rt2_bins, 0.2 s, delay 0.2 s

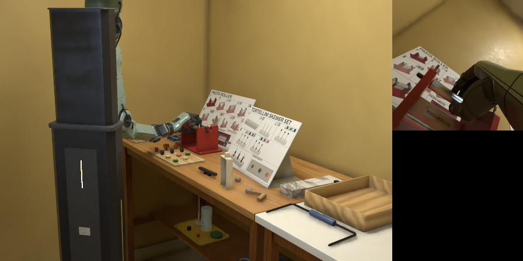R 658 -244 959, 63 -62 -47, 33 -33 88, 18, tips 20 37 148, 30 74 150, 8 74 149, -13 51 68. Base. Camera -1750 -802 1523, 95 22 -23, 23 -97 1

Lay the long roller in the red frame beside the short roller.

0 128 128 127 128 128 128 207 128 127 127 128 129 128 128 129 128 128 128 128 128 128 128
